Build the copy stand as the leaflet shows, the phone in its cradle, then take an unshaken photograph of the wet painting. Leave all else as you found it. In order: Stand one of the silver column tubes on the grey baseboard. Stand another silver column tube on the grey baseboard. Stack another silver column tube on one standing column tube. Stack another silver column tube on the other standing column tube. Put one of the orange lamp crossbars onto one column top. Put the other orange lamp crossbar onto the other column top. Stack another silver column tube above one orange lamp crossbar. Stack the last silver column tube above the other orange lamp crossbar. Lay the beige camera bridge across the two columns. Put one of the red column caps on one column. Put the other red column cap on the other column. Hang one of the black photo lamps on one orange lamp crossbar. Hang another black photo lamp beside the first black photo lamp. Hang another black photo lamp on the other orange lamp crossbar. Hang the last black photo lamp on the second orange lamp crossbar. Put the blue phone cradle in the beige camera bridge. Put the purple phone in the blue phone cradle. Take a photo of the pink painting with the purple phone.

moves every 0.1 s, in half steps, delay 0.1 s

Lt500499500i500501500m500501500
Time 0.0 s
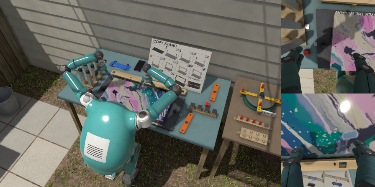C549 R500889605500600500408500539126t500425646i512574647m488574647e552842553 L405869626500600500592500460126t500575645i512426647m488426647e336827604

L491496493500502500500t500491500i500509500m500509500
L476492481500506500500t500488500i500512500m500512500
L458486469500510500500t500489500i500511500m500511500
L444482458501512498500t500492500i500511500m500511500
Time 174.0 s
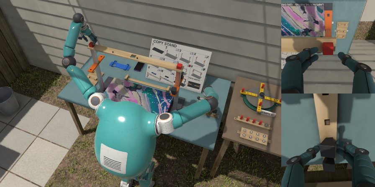C549 R620902552512599495539499592041t500470646i512529647m488528647e600805492 L396772622512596524410500544051t500535646i512467647m488466647e371764555

Rt500505500i500494500m500495500
Rt500505500i500494500m500495500
Rt500505500i500494500m500495500
Rt500501500i500499500m500499500
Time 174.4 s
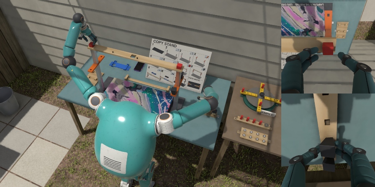C549 R620902552512599495540499592031t500475646i512523647m488524647e600805492 L396772622512596524410500544051t500534646i512467647m488467647e371764555

Rt500511496i500492497m500493498
Rt500521491i500484494m500485495
Rt500528487i500478491m500479492
R498488499m500479492 L506494505500502500500
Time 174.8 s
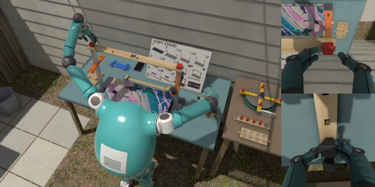C549 R620902552512599495540499592026t500478645i512521647m488522647e600805492 L396772622512596524410500544051t500534646i512467647m488467647e371764555

R497464498498498499500i500477491m500478491 L520484513
R489440491500492500500 L535476520500504500500
R475426480499480502500t500525489 L547470524502508501500
R464426472499474502500e511446453 L552476518502512501500
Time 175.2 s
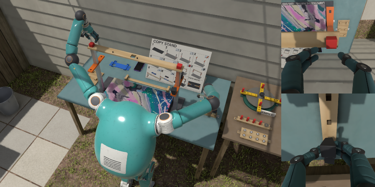C549 R619895551512599496537499593025t500479644i512521647m488522646e601801489 L400769625512596523411500546051t500534646i512467647m488467647e376761557

R464436472500474500500e509452453 L552492505500516500500
R465446473500476500500 L544508496500516500500
R466446476499476502500 L535514492501512498500
R466446476499474502500 L522514494500506500500
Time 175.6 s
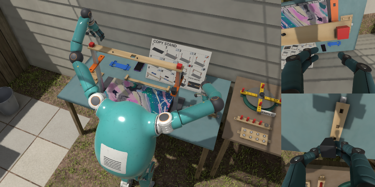C549 R611881545513599498519499598025t500479644i512521647m488522646e603791478 L411767626514596522417500555051t500534646i512467647m488467647e383759560

R466446476499474502500 L510508497500504500500
R466446476499476502500 L503502500
R464444474499476502500
R465444473499474502500
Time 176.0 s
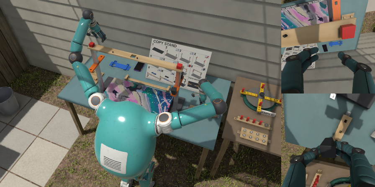C549 R604869540512599500500500600025t500479644i512521647m488522646e604786470 L414769626515596522419499558051t500534646i512467647m488467647e382760560

R465444473499474502500
R464446474499474502500
R466446476499476502500
R467446477500476500500
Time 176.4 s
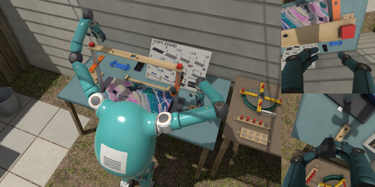C549 R596856534511599503478500598025t500479644i512521647m488522646e604782461 L414768626515596522418500558051t500534646i512467647m488467647e382760560

R466448476500476500500
R467450474499476502500
R469448475499476502500
R469446475499476502500
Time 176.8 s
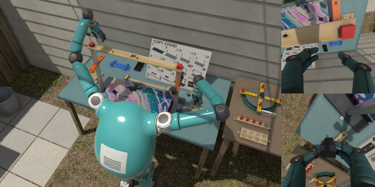C549 R589844528510599504462500592025t500479644i512521647m488522646e603780455 L414768626515596522418500558051t500534646i512467647m488467647e382760560

R466446476499476502500
R464446474499476502500
R464446474500474500500
R464442474500474500500
